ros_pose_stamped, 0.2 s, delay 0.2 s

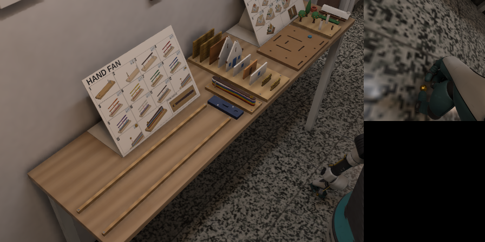R 235 -348 -2, -9 10 -99, 48 -87 -14, 11, tips 17 28 107, 17 66 107, 7 43 74, -10 41 66, -21 39 59. Base. Camera 993 899 1866, -1 -70 -72, -100 2 0
pose: {position: {x: 0.2349, y: -0.3481, z: -0.0015}, orientation: {x: -0.966, y: -0.249, z: 0.032, w: 0.062}}
gripper: {position: 0.0113}
thumb: {thumb_x: 0.0172, thumb_y: 0.0281, thumb_z: 0.1066}
index: {index_x: 0.0175, index_y: 0.0655, index_z: 0.1072}
middle: {middle_x: 0.0065, middle_y: 0.0432, middle_z: 0.0743}
ring: {ring_x: -0.0099, ring_y: 0.0406, ring_z: 0.0657}
little: {little_x: -0.0214, little_y: 0.0392, little_z: 0.0591}
base: {forward: 0.0000, left: 0.0000, turn_left: 0.000}

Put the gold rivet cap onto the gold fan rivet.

pose: {position: {x: 0.2346, y: -0.3467, z: -0.0019}, orientation: {x: -0.966, y: -0.249, z: 0.034, w: 0.062}}
gripper: {position: 0.0052}
thumb: {thumb_x: 0.0172, thumb_y: 0.0331, thumb_z: 0.1066}
index: {index_x: 0.0175, index_y: 0.0616, index_z: 0.1082}
middle: {middle_x: 0.0065, middle_y: 0.0433, middle_z: 0.0741}
ring: {ring_x: -0.0099, ring_y: 0.0406, ring_z: 0.0656}
little: {little_x: -0.0211, little_y: 0.0388, little_z: 0.0589}
base: {forward: -0.0001, left: 0.0000, turn_left: 0.000}
